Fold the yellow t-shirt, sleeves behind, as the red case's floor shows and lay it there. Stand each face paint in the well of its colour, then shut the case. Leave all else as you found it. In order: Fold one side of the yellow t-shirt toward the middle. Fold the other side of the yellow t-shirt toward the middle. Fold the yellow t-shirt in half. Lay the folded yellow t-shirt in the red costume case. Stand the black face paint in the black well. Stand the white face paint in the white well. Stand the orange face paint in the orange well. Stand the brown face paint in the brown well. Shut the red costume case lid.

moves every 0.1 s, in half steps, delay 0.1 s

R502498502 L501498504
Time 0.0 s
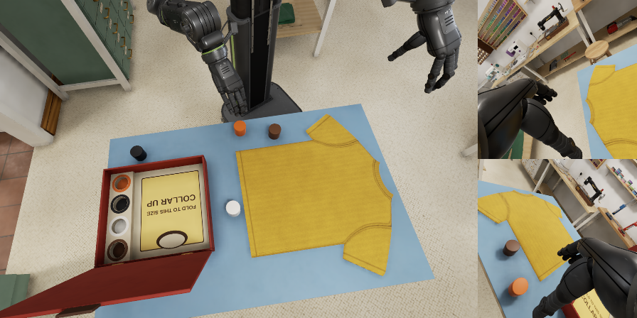C567 R490636357500600500554500416081t513490603i518589604m503590605r489590602l476588586e439618435 L583598340500600500446500584081t513510603i518411604m503410605r489410602l476412586e615535420

B503498496
B511492484
L500500500 B521483468
B531474452
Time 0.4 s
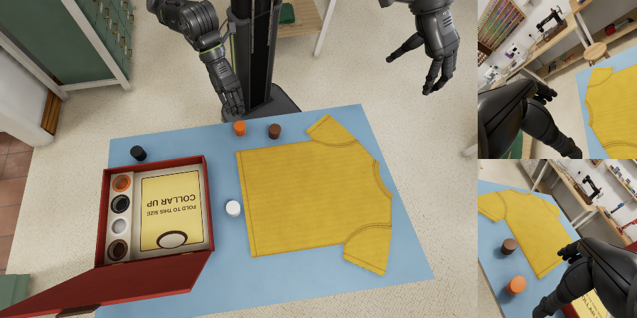C567 R488636356500600500551500414081t513490603i518589604m503590605r489590602l476588586e438618434 L580597337500600499449500586081t513510603i518411604m503410605r489410602l476412586e614535417

B539467440
B545462431
B547459426
B547459426
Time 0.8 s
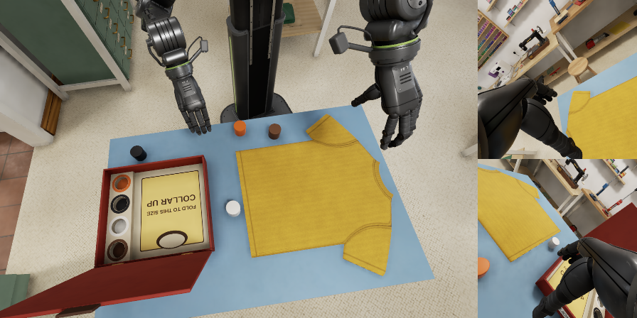C567 R464636342500600500535500406081t513490603i518589604m503590605r489590602l476588586e431618429 L552599306500600500465500593081t513510603i518411604m503410605r489410602l476412586e601536384

B545461429
B541465436
B534472447
B525480462
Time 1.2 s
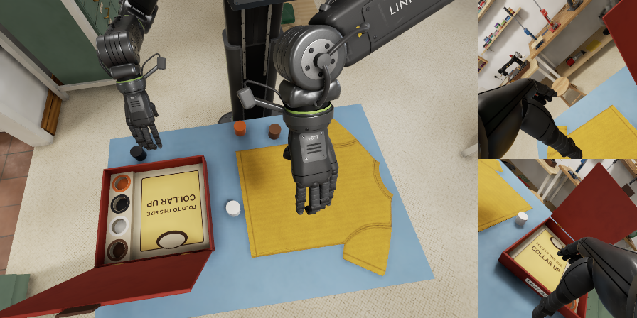C567 R436637333500600500517500401081t513490603i518589604m503590605r489590602l476588586e420618425 L514598281500600500483500599081t513510603i518411604m503410605r489410602l476412586e578535346

R505496507 B514488478
hold
hold
hold
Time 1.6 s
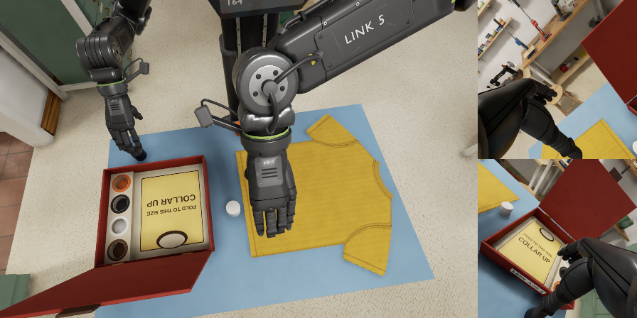C567 R428636331500600500511500401081t513490603i518589604m503590605r489590602l476588586e416618425 L503598275500600500489500599081t513510603i518411604m503410605r489410602l476412586e568535333

hold
hold
hold
hold
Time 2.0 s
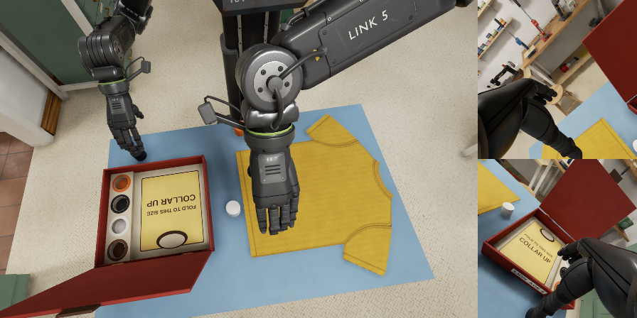C567 R428636332500600500511500401081t513490603i518589604m503590605r489590602l476588586e416618424 L504598276500600500489500599081t513510603i518411604m503410605r489410602l476412586e567536333

hold
hold
hold
hold
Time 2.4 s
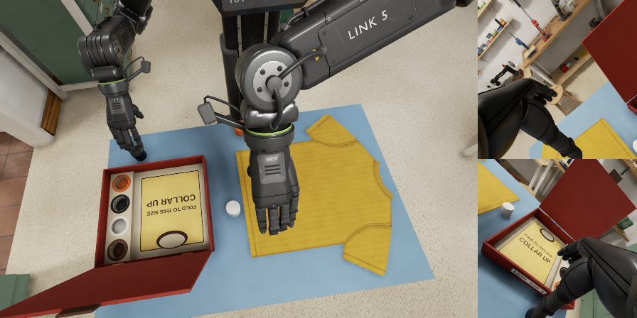C567 R428636332500600500511500401081t513490603i518589604m503590605r489590602l476588586e416618424 L504598276500600500489500599081t513510603i518411604m503410605r489410602l476412586e567535333

hold
R502502502 L502502502
R502514502e500516498 L504514503e500516500
R504532503e500534500 L504532503e500534500
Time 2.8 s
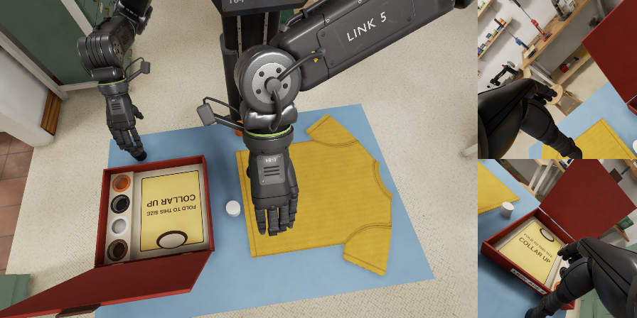C567 R428637331500600500511500401081t513490603i518589604m503590605r489590602l476588586e416618424 L504599275500600500489500599081t513510603i518411604m503410605r489410602l476412586e567536333

R502550502e500548500 L504550503e498552500
R502560502e502554502 L502560502e498558498
R502560502e502554502 L502560502e498560498
R502552502e500554498 L502552502e498554500
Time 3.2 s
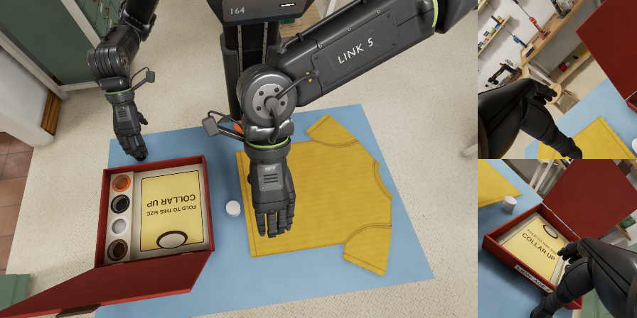C567 R428646331500600500511500401081t513490603i518589604m503590605r489590602l476588586e416624424 L504607275500600500489500599081t513510603i518411604m503410605r489410602l476412586e567543333

R502534502e495548493 L502534502e500544502
hold
hold
hold
